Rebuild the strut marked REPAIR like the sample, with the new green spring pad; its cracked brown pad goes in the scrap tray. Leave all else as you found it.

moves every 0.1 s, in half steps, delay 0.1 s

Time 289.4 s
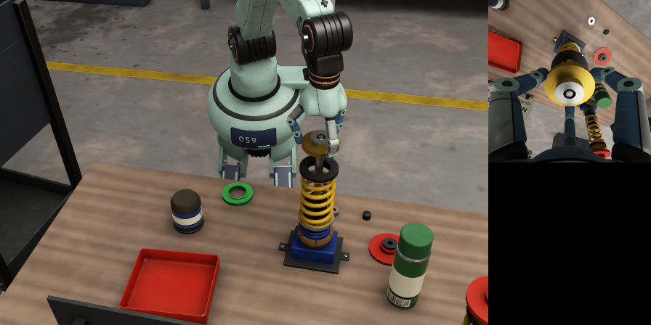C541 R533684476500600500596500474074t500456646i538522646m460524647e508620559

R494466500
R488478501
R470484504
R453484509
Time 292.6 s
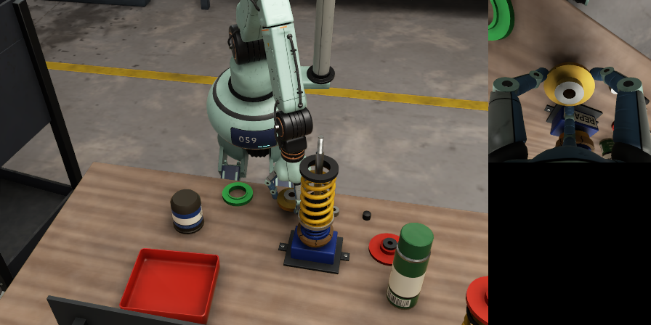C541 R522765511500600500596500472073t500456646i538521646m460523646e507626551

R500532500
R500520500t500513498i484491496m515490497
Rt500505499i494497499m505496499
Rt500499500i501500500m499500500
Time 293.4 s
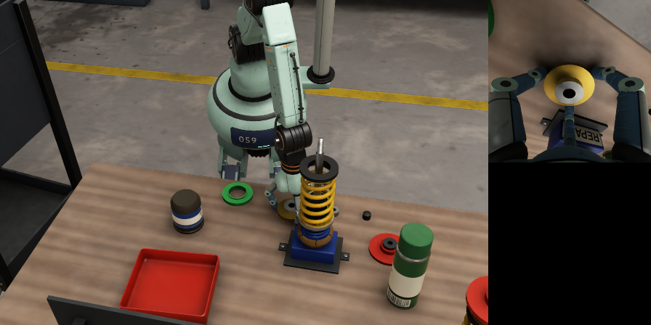C541 R522773511500600500596500472080t500452646i540523646m457524646e509631545

Rt500497500m499501500
Ri501501500
hold
hold
R500486500t500497500i502501500m498501500
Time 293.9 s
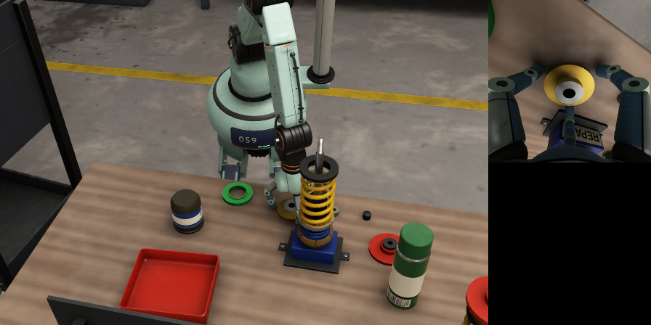C541 R522773511500600500596500472090t500447646i546527646m454527647e509631546

R500468500t500494500i505503500m495503500
R506446500496494502500t500488500i511506500m489506500
R514430499492488505500
R526416496489482509500
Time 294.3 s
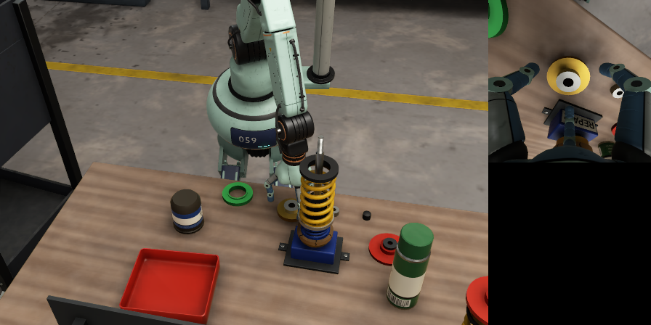C541 R523764511499600498597500475107t500438647i553531647m447530647e508627551

R536410492485476509500
R543408483485474509500t500499500i501501500m499501500
R543410477485476509500
R538412469485476509500
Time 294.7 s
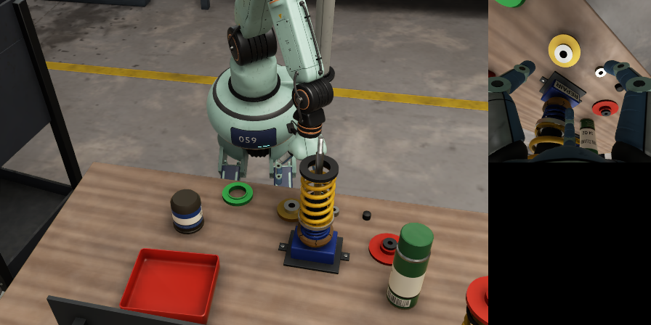C541 R531744508494599486600505492115t500434647i557533647m443533647e508616565

R534410462483474509500
R525412454483474509500
R515416449485474509500
R506426443485476509500
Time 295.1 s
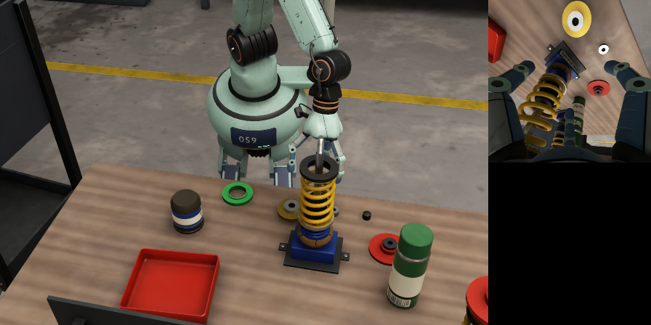C541 R537721497491595470598514513116t500434647i557533647m443533647e505611576

R496442444486480507500
R491460453488484507500
R489480463492488505500
R492504468496494502500
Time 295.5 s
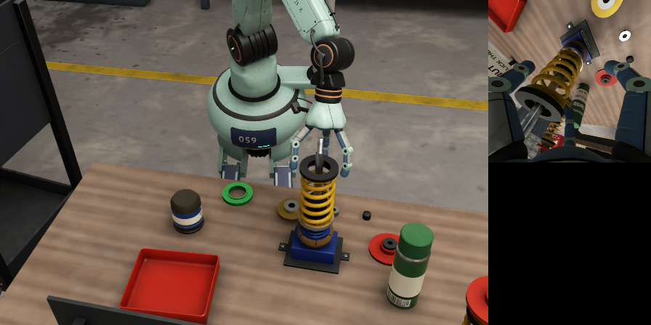C541 R536712487491592461595520524116t500434647i557533647m443533647e505611576

R494520472
R494526476
R495522480
R497512488
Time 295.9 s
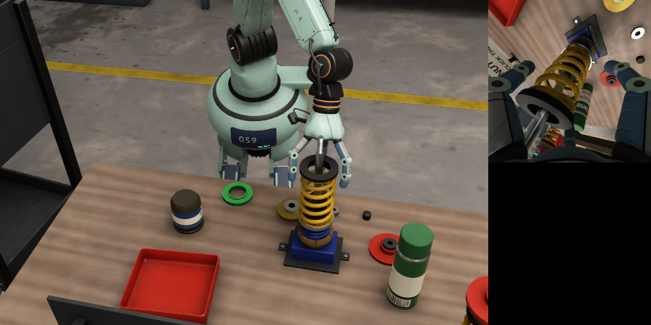C541 R534717481491592461595520525116t500434647i557533647m443533647e506613571

R500504496
hold
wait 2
R502498498t500503500i498499500m502499500
R502498496t500507501i492495501m508496501
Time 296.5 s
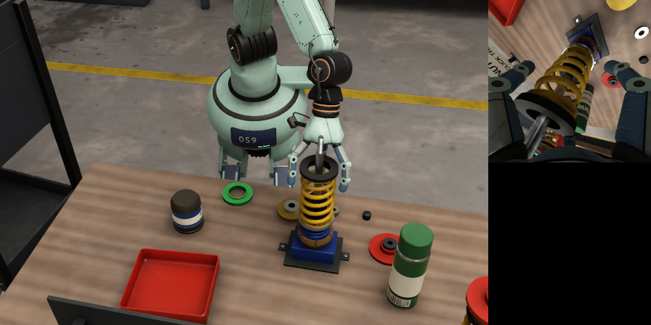C541 R534717480491592461595520525116t500434647i557533647m443533647e507614571

R502498496t500511500i491495500m509495500
Rt500510500i490494500m510494500
Ri491495499m509495499
Rt500504500i490494500m510494500
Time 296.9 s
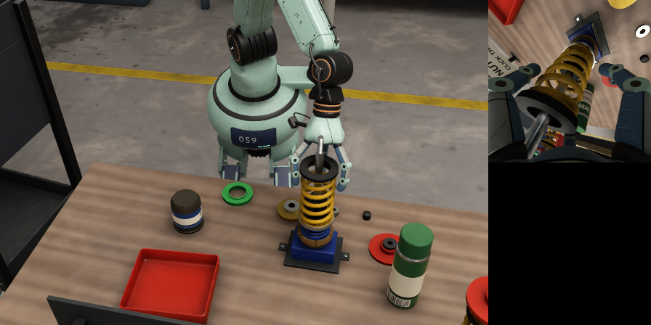C541 R535717480491591461595520525096t500444647i549528647m451528647e507614570

Rt500504500i490494500m510494500
Rt500506500i491495500m509495500
Rt500496500i496498500m499500500
Rt500501500i498499500m503498500
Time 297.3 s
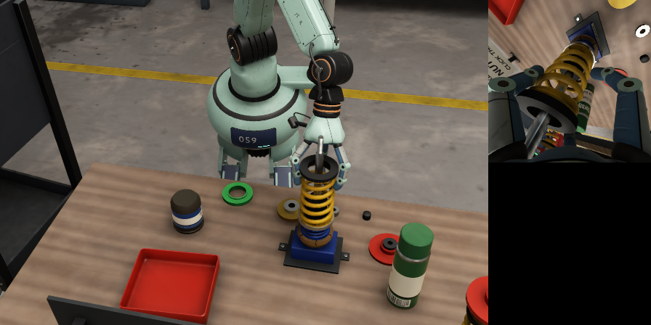C541 R535717480491591461595520525078t500448647i536521647m459524647e507614570

Rt500507499i493496498m510494498
Rt500507500i494497499m509495499
Rt500507500i494496499m510494499
Rt500508499i495497499m511494498
